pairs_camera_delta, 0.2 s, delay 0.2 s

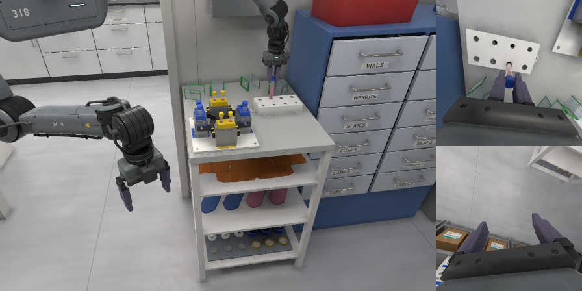R -178 125 759, 1 81 59, 79 -37 49, 94. L 239 -290 1318, 1 81 58, -99 9 -11, 21. Base. Camera 679, -1 -81 -59

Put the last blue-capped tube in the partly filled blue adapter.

R: position x=+0 y=+0 z=+0 | L: position x=-24 y=-47 z=-72 rotation rx=-0.1 ry=+0.0 rz=+0.1 grip=-21 | base forward=+0 left=+0 turn_left=+0.0
